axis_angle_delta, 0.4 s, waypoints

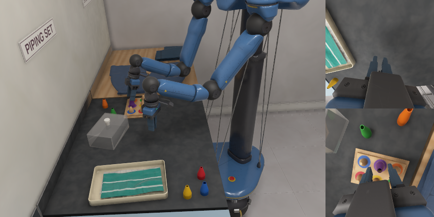R 558 -269 885, 26 -3 -97, -11 -99 0, 46. L 620 120 917, 5 -1 -100, -80 -59 -4, 16. Base. Camera 1080 1098 1692, -40 -75 -53, -86 51 -6

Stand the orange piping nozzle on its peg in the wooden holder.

right position: 4.7 -4.2 2.7; rotation: 0.15 -0.01 -0.99 3.0; gripper: 5.5
left position: 0.0 0.0 0.0
base: 0.0 0.0 0.0
